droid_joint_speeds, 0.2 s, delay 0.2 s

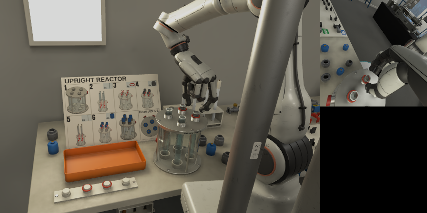R joints -24 10 104 -58 126 115, 435 89 256, 0 0 -100, -68 -73 0, 41, tips 21 35 177, 34 98 178, 9 98 178, -14 57 93, -30 56 84. Torso joints 494. Base. Camera -405 374 642, 89 -16 -42, -15 -99 7

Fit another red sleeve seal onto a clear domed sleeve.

[-0.45, 0.06, -0.07, 0.12, 0.12, 0.23, 0.67, 0.000, 0.000, 0.000, 0.000, 0.000, 0.000, 0.000, 0.000, 0.000, 0.000, 0.000, 0.000, 0.000, 0.000, 0.000, 0.000, 0.000, 0.000, 0.00]
